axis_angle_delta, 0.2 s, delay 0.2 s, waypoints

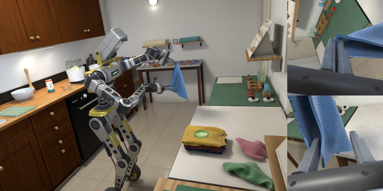R 512 116 1016, 88 45 -14, 46 -89 0, 50. L 547 162 1197, 76 38 -53, -47 -24 -85, 3. Base. Camera 953 -1423 1501, -39 87 -31, 92 36 -14

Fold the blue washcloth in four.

right position: -0.6 -0.2 -1.4; rotation: -0.45 0.90 0.00 1.1
left position: -0.1 0.0 -0.1; rotation: -0.45 -0.05 -0.89 0.6; gripper: 0.1
base: 0.0 0.0 0.0
